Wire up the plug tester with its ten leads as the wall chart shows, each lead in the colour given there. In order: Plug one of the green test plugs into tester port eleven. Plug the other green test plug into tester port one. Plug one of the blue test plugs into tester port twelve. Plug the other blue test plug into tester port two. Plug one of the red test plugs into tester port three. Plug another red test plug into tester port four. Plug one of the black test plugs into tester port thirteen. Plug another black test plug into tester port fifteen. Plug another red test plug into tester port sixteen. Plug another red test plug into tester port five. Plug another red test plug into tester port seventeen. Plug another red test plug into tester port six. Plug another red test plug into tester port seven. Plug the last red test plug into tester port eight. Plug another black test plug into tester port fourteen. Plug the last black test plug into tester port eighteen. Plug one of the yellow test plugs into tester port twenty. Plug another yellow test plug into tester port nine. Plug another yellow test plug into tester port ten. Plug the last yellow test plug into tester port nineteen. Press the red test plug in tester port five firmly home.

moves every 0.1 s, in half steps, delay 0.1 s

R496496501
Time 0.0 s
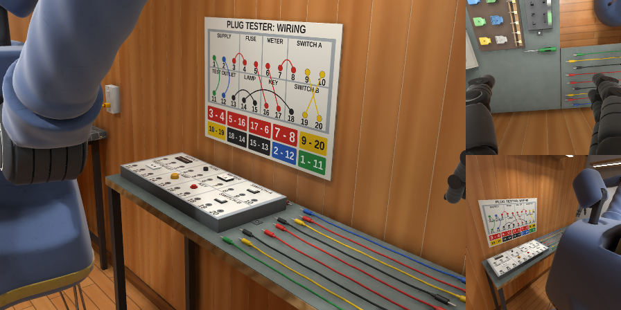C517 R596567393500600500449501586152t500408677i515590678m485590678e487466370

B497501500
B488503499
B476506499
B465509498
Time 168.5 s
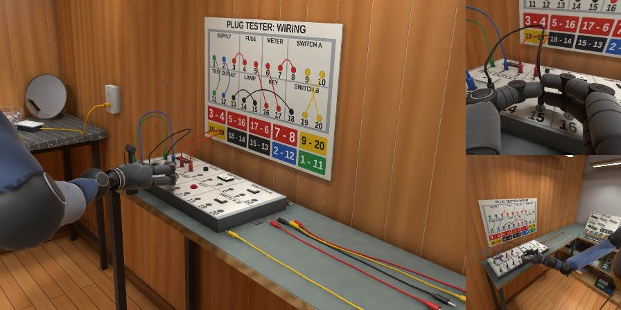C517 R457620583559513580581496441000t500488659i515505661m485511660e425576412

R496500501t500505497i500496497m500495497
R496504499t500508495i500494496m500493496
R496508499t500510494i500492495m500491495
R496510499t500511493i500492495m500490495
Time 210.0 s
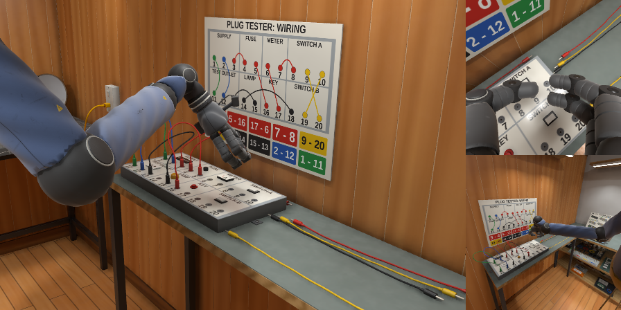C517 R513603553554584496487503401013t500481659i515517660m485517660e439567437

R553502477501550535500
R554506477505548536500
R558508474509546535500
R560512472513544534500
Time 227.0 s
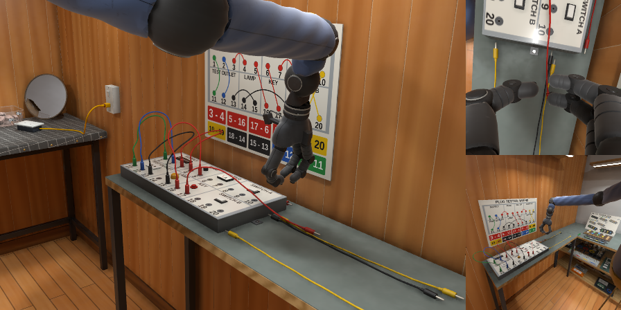C517 R539609528497599513568492573013t500481659i515517660m485517660e484502427

R563528487467490468500
R553534489474494475500
R533536491485496485500
R511534496
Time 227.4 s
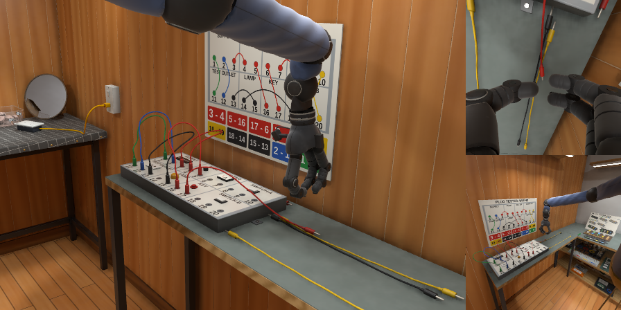C517 R550616525513599496563495577013t500481659i515517660m485517660e485500439

R502520498499500496500
R498506500
hold
R496496503
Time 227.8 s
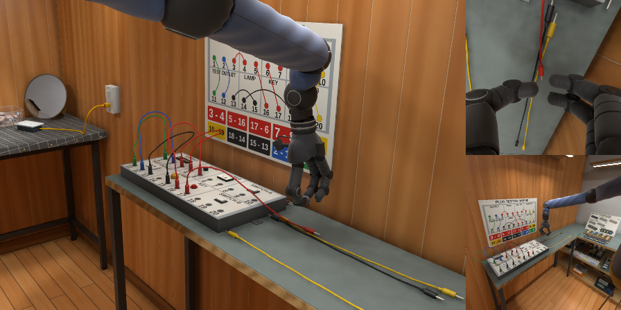C517 R551619525514599495563494577013t500481659i515517660m485517660e484501440

hold
hold
R494512501502496502500t500501500i500499500m500499500
R492530502505492505500t500503499i500497499m500498499
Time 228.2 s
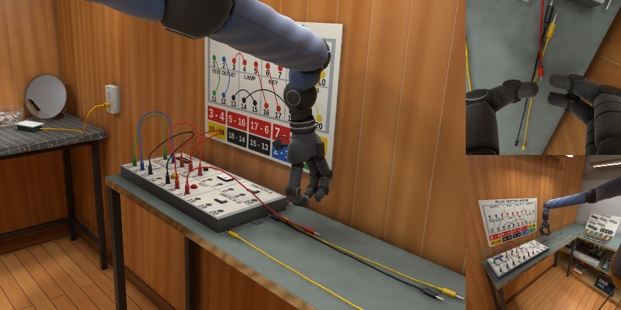C517 R551620525514599496562494578013t500481659i515517660m485517660e484502440

R490552502506486509500t500501500i500499500m500499500
R489564504508484511500t500502499i500498499m500498499
R489564504507488507500t500500501i500501500m500499500
R494548501505492503500
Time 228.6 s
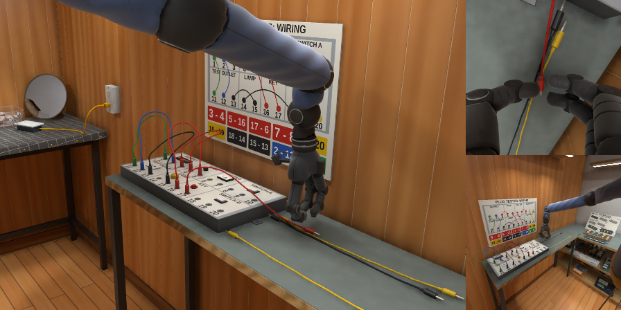C517 R549633526507600502555495583009t500483658i515515660m485515660e482508443

R497530505i500501501
R502518512
R511504524
R519500533
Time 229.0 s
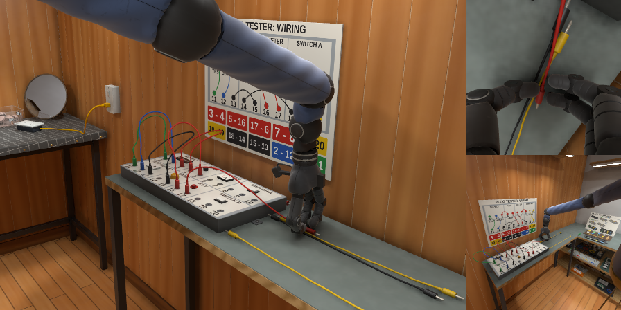C517 R550638529506600503554494584010t500483659i515516661m485515660e480511448

R514502530
R507510517
R501508504
Rt500500501
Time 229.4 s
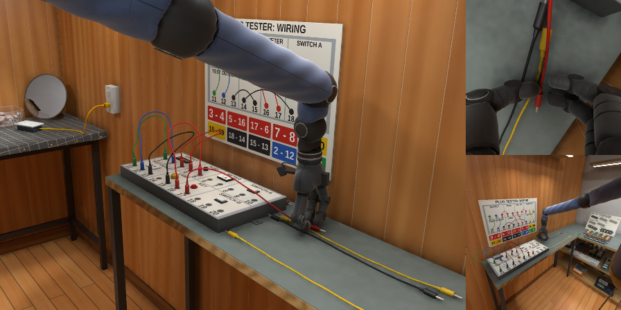C517 R553639533506600503554494584010t500483658i515516661m485515660e478511457

hold
hold
R496504501497500495500
R494504499494500491500t500499502
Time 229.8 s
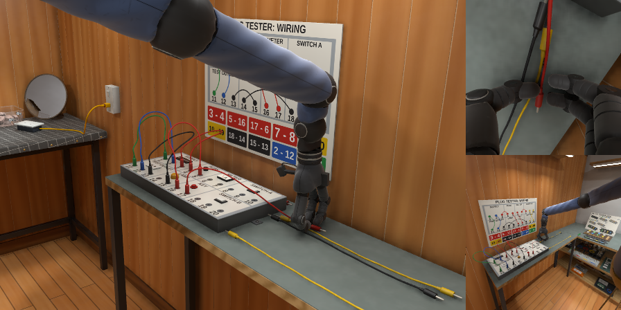C517 R553639532508600502554495584010t500483657i515516661m485515660e478511457

R493502497493502487500t500499503
R493502495493502487500e501500494
Ri500499499
hold
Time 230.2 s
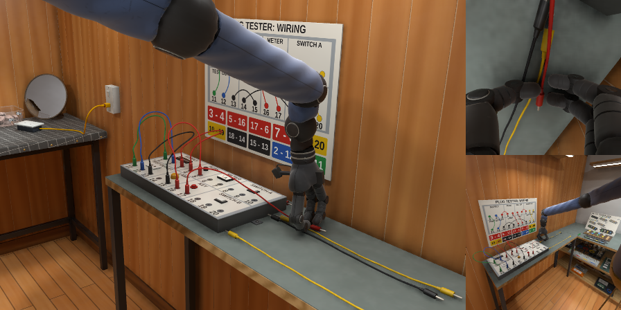C517 R553639532515599497554494584008t500485657i515516660m485515660e479510454

Rt500497504
hold
Rt500501502i500496500m500496500
Rt500503501
Rt500503501i500495500m500495500
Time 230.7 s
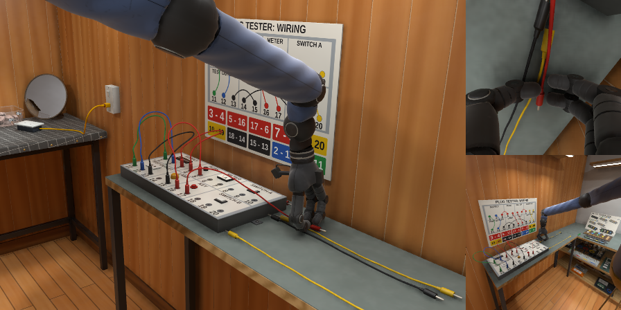C517 R553639532515599497554494584005t500486658i515514660m485514660e479510454

Rt500498501i500495500m500495500
Rt500497501i500495500m500501500
Ri500495500m500501500
Ri500495500
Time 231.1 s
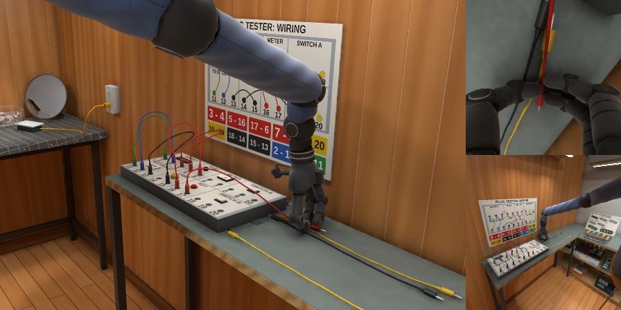C517 R553639532515599497554494584002t500486657i515508660m485512660e479510454

R495502497i500495500
Rt500500501i500500499m500498500
Rt500502500i500499499m500497499
hold
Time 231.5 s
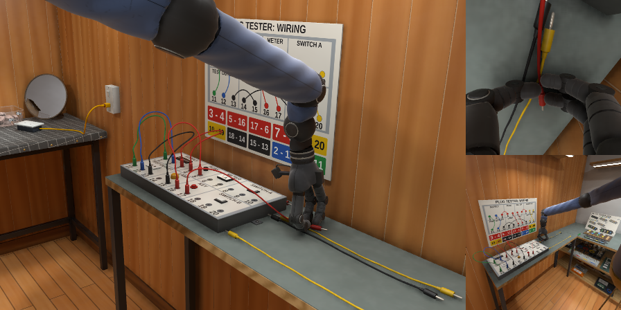C517 R553639532515599497554494584001t500486657i515506660m485512660e479510454

Rt500502500
hold
R495494497m500497499
R495484497
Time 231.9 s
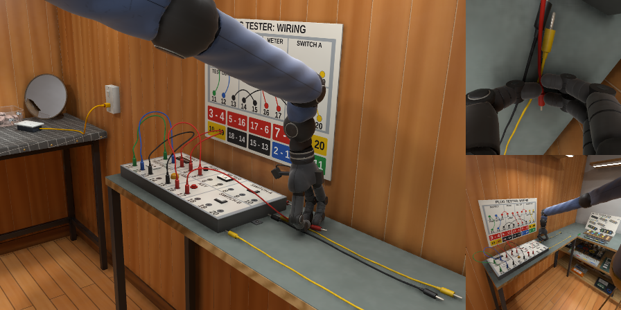C517 R553639532515599497554494584000t500486657i515506660m485512660e479510454

R496466499t500502500
R496452501i500498499m500497499
R498450500t500503499
R498458498
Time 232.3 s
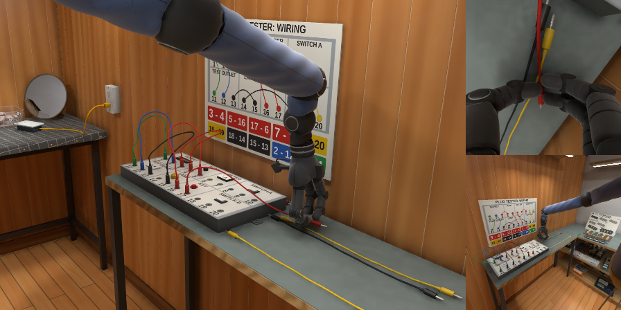C517 R552632532515599498554494584000t500486658i515506660m485511660e481507450

R498476500
R496490501
hold
Ri500497499
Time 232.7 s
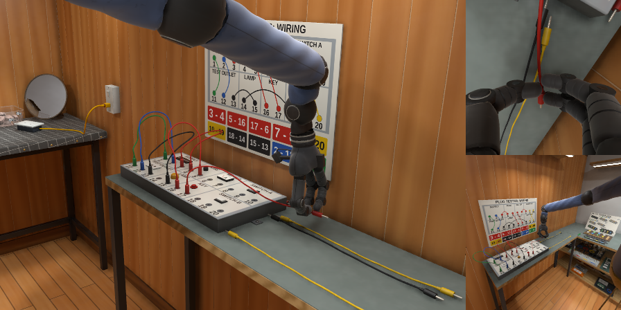C517 R553628532515599497554494584000t500486658i515506660m485511660e482505449

hold
hold
hold
R494496499
hold
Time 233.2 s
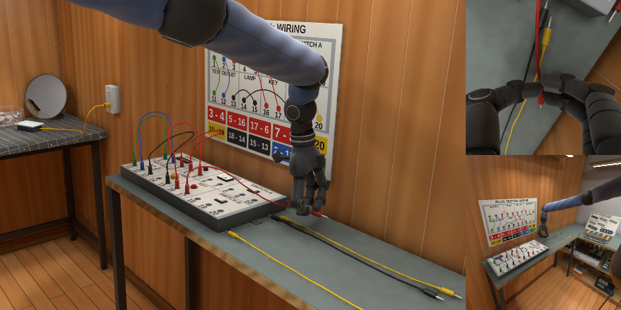C517 R552628532515599497554494584000t500486658i515505660m485511660e482505449

hold
hold
R491480506t500505498i500497498m500495498
R482458512500502502500t500506497i500496497m500494497
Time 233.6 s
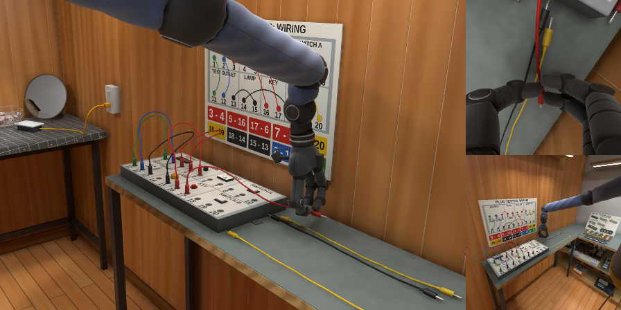C517 R552628531515599497554494584000t500486658i515505660m485511660e482505448

R475434517506512511500
R467424519515522522500t500506497i500495498
R459422520522530528500i500496498e508484480
R449428522527534533500
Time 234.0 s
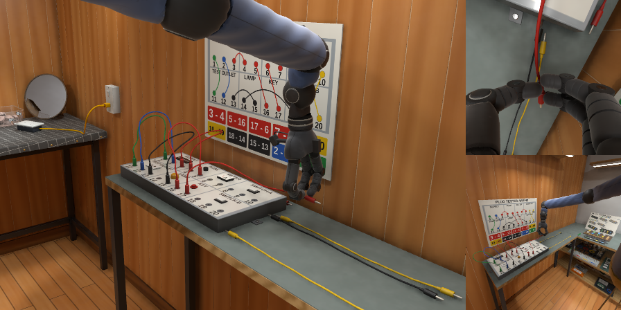C517 R545614536503600506566494575000t500487658i515504660m485511661e484501443

R440440526531532534500m500493497
R434452526533532534500
R427464525535530532500
R427470525538528529500
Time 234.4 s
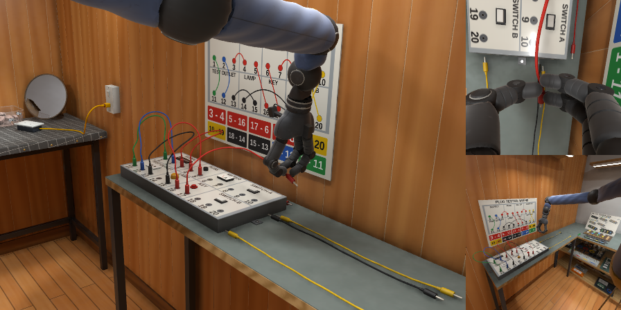C517 R533604541487596526581495559000t500487658i515504660m485511661e483506428

R424478528540526529500
R426482529542524526500
R425488533546520525500
R426494535547518523500
